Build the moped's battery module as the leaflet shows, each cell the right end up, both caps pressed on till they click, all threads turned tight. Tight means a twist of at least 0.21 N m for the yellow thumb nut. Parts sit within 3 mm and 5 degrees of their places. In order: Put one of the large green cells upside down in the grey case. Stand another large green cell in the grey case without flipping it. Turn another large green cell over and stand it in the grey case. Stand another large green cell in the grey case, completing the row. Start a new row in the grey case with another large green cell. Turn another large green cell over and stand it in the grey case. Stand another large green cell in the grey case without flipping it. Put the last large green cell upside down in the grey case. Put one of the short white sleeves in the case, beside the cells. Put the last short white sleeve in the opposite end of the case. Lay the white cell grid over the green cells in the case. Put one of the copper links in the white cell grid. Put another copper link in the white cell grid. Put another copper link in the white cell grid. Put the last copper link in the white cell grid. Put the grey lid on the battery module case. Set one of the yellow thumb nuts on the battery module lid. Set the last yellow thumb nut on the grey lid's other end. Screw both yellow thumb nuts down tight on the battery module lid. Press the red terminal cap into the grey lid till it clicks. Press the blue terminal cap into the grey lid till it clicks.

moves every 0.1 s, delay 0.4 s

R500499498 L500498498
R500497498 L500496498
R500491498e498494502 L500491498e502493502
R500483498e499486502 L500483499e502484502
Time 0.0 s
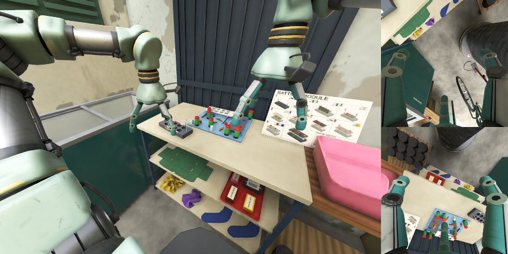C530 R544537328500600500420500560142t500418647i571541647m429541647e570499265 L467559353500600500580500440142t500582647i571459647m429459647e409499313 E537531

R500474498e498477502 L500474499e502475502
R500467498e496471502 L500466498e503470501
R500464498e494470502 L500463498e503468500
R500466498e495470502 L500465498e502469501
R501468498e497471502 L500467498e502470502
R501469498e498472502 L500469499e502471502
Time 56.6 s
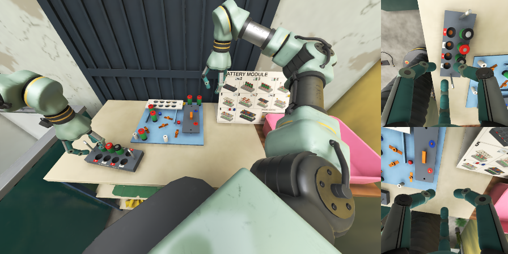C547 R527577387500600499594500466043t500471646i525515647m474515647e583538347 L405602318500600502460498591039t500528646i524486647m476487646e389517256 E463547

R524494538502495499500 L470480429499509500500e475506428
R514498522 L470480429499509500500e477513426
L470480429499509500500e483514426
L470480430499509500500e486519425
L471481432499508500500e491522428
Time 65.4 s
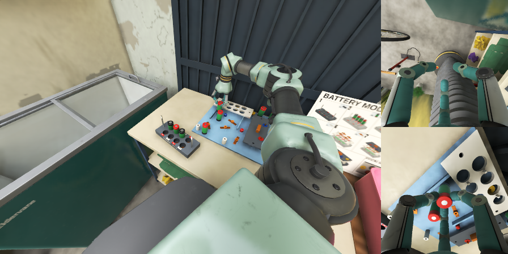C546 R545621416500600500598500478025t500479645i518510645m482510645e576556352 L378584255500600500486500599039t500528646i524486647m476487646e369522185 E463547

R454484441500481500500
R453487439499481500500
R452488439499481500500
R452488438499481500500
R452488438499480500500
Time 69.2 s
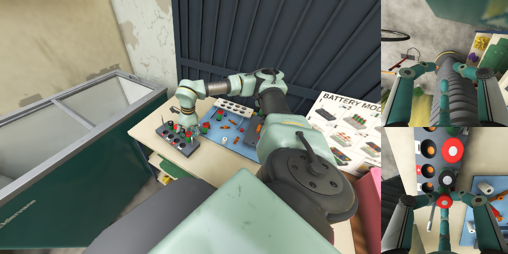C546 R496626355500600500589500546025t500480645i518511645m482511645e566559356 L378584255500600500486500599039t500528646i524486647m476487646e370522185 E463547

hold
Rt500510496i484492492m516493492
Rt500501500i499500500m501500500
Rt500499500i501501500m499501500
Rt500497500i502501500m498501500
R501500499500500499500
hold
R500493499
R500482499
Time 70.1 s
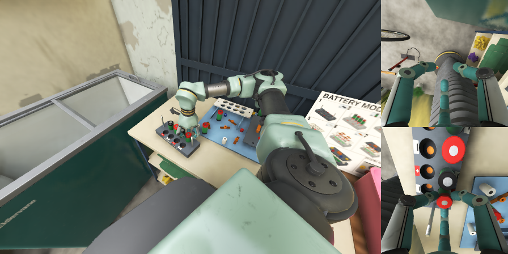C546 R496627355500600500589500546029t500478645i519512645m480512646e566560357 L378584255500600500486500599039t500528646i524486647m476487646e370522186 E463547

R501466499
R502448500500502500500
R508444502500506500500t500499500i502501500m499501500
R515452506500513501500t500498501i503501501m498501501
R523469509500520500500t500497501i503501501m497502501
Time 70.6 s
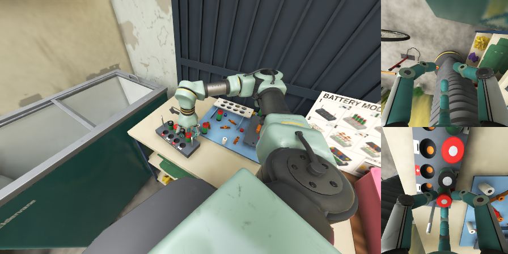C546 R496625355501600500589499546032t500476645i520512645m479512645e565559356 L378584255500600500486500599039t500528646i524486647m476487646e370522185 E463547

R528484511500524500500
R530494512500526500500t500498501i502501501
R530499513500526500500
R530501513500526500500
R530502512500526500500
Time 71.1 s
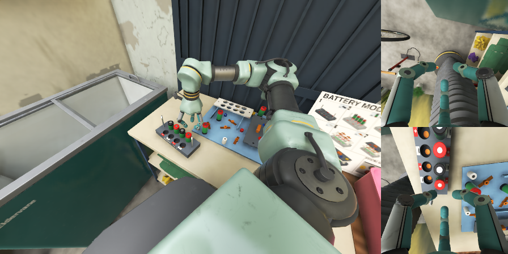C546 R500608357500600500595500533036t500474646i523513646m477513646e570551355 L378584255500600500486500599039t500528646i524486647m476487646e370522186 E463547

R529501512500526500500
R530502512500527500500
R530501512500527500500
R530501512500527500500
R529501512500526500500
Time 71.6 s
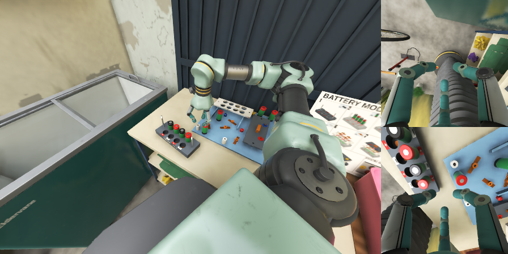C546 R512608363500600500600500498039t500472647i524514647m476514646e580552351 L378584255500600500486500599039t500528646i524486647m476487646e370522185 E463547

R529502513500526500500
R529502513500526500500
R529501512500526500500
R530501512501526500500
R530501512501526500500
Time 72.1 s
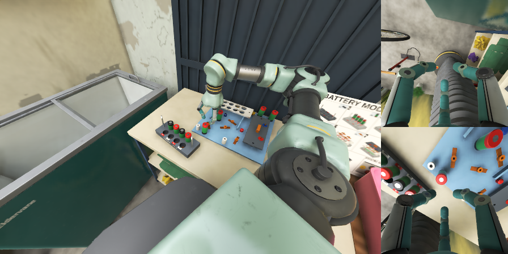C546 R523609368500600499593500462039t500472647i524514647m476514646e589553346 L378584255500600500486500599039t500528646i524486647m476487646e370522185 E463547

R530501512500526500500
R530501512500526500500
R529501512500526500500
R529501512500527500500
R529501512500527500500
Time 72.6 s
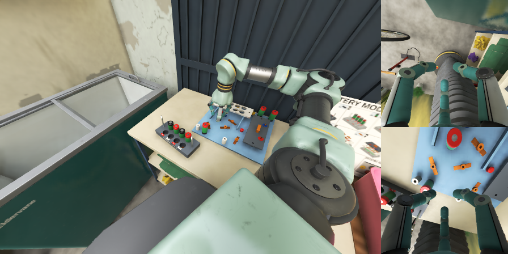C546 R534610373499600500574501433039t500472647i524514647m476514646e596554341 L378584255500600500486500599039t500528646i524486647m476487646e369522186 E463547

R529501512500527501500
R529501512500526500500
R529501512501526500500
R529501512501526500500
R530501512501526500500
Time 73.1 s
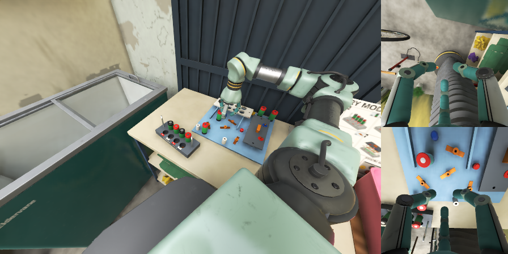C546 R545611378499600500545500411039t500472647i524514647m476514646e602555336 L378584255500600500486500599039t500528646i524486647m476487646e369522186 E463547

R530501512500526500500
R530501512500526500500
R529501512501526500500
R529501512501526500500
R528501512501526500500
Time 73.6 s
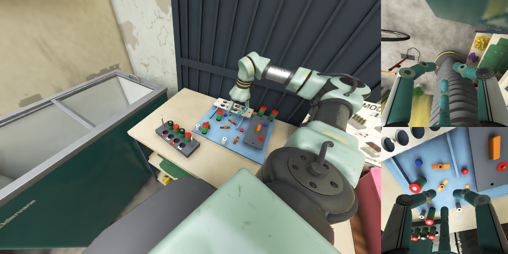C546 R557612384498600500511501401039t500472647i524514647m476514646e606555332 L378584255500600500486500599039t500528646i524486647m476487646e369522186 E463547

R529501511500527500500
R529501511500527500500
R529501512501527499500
R529501512501526499500
R529501512501526499500
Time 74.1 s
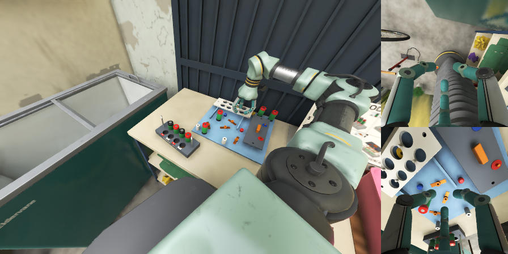C546 R568613389498600501476501403039t500472647i524514647m476514646e608554329 L378584255500600500486500599039t500528646i524486647m476487646e369522186 E463547

R529501512500526500500
R529501512500526500500
R529501512501526500500
R529501511501526500500
R529501511501526500500
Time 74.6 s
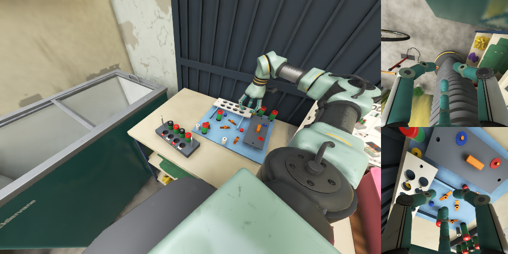C546 R580614394500600502443501418039t500472647i524514647m476514646e609554328 L378584255500600500486500599039t500528646i524486647m476487646e369522186 E463547

R529501511501526500500
R528501512500526499500
R529500512500527499500
R529500512500527499500
R529500512501527500500
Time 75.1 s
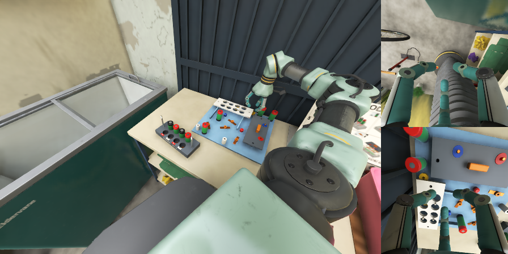C546 R591615399500600502418501443039t500472647i524514647m476514646e608555329 L378584255500600500486500599039t500528646i524486647m476487646e369522186 E463547

R529501511501526500500
R528501511501526500500
R525501510501523499500
R521500509501520499500e484499515 Le500499502
R515500506500514499500
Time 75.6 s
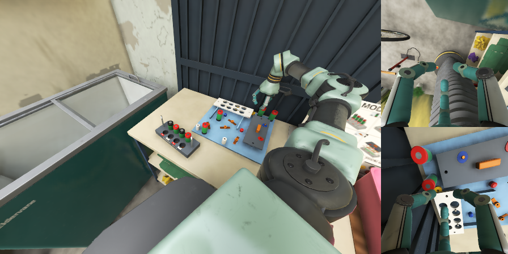C546 R602616405501600502403501476039t500472647i524514647m476514646e605555332 L378584255500600500486500599039t500528646i524486647m476487646e369522186 E463547

hold
hold
hold
hold
hold
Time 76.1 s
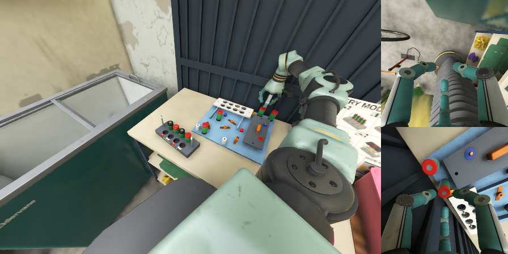C546 R611617409502600502400502504039t500472647i524514647m476514646e600556337 L378584255500600500486500599039t500528646i524486647m476487646e369522185 E463547

hold
hold
R499497498
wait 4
R499507498501500500500t500498500i502501500m498501500
R498517498
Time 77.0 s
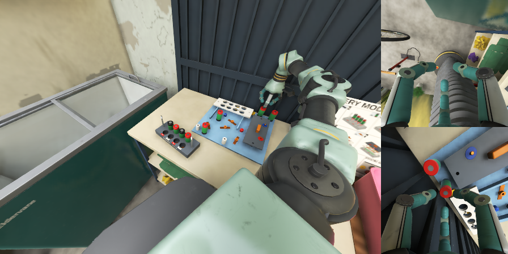C546 R611617409502600502400502505039t500472647i524514647m476514646e599555338 L378584255500600500486500599039t500528646i524486647m476487646e369522185 E463547

R498525498501500501500
R499526498
R499518498
R500509498
hold
hold
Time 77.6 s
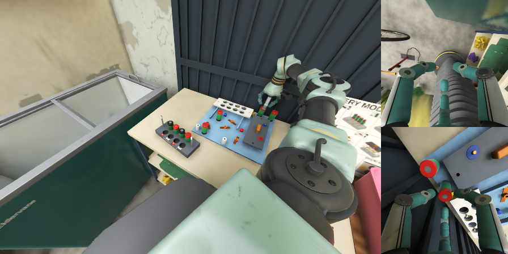C546 R611622409502600503400502505043t500470647i526515647m475515646e600556337 L378584255500600500486500599039t500528646i524486647m476487646e369522186 E463547

hold
Rt500505500i496498500m503498500
Rt500512500i490494500m510494500
Rt500504500i497498500m503498500
Rt500508497i490494496m510494497
Rt500516492i480489489m519489490
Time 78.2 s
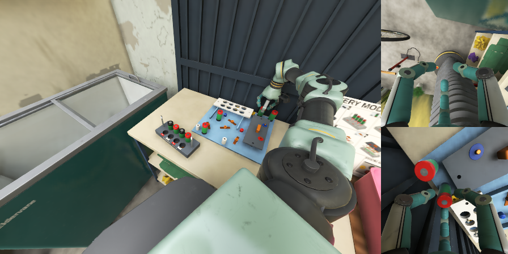C546 R611626409501600503400501505043t500470647i526515647m475515646e599558338 L378584255500600500486500599039t500528646i524486647m476487646e369522185 E463547

Rt500524487i471483481m528484481
R499496499t500524487i471483480m529483480
R497487498
R492476497500498500500
R477467492500494500500
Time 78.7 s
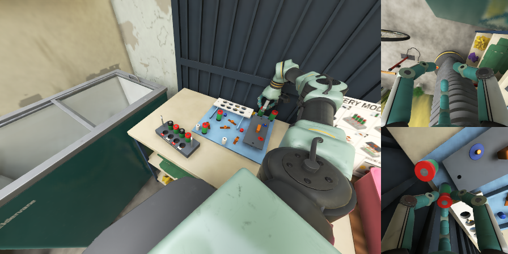C546 R611626409501600503400501505026t500480646i518511646m481511646e599558337 L378584255500600500486500599039t500528646i524486647m476487646e369522185 E463547

R461464488500488500500
R445469483500483500500
R435475481500480500500
R430481480500479500500
R428484479500478500500
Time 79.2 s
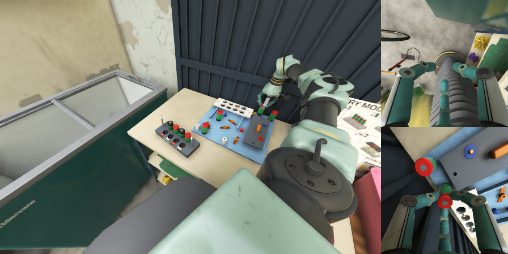C546 R608620408501600503400501502025t500480645i518510645m482510645e601556336 L378584255500600500486500599039t500528646i524486647m476487646e369522185 E463547

R427485479500478500500
R427485479500478501500
R427485479500478501500m529485481
R428485479500478501500
R428485479500478500500
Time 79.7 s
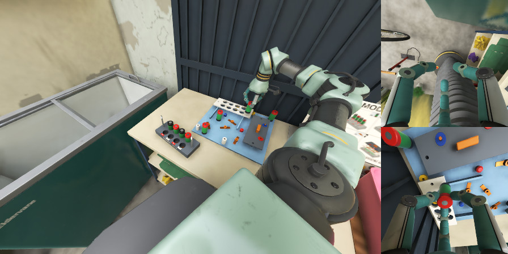C546 R582612401501600503403502475025t500480645i518511645m482510645e605555332 L378584255500600500486500599039t500528646i524486647m476487646e369522186 E463547

R428485479499478500500e474495523 Le500500503
R428485479499478500500e470492524
R428485479499478501500e466492526
R428485479500478501500
R428485478500478501500
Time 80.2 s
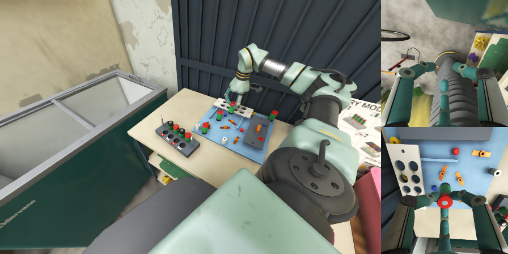C546 R554607393500600504415502448025t500481645i518511645m482511645e601554337 L378584255500600500486500599039t500528646i524486647m476487646e369522186 E463547

R428485479500478500500
R428485479500478500500
R428486479500478500500
R428486479500478501500
R428485479500478501500
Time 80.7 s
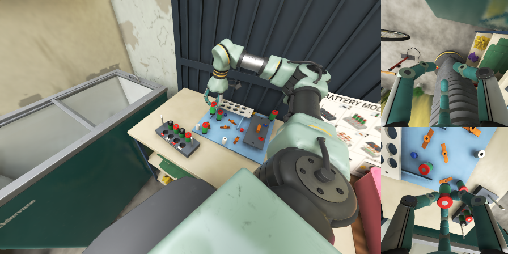C546 R526601385498600503434501425025t500481645i518511645m482511645e588552346 L378584255500600500486500599039t500528646i524486647m476487646e370522185 E463547

R428485479500478501500
R428485479500478500500t500522488i471484480m530484480
R428486479500478500500
R429488479500478500500
R432492480500479501500
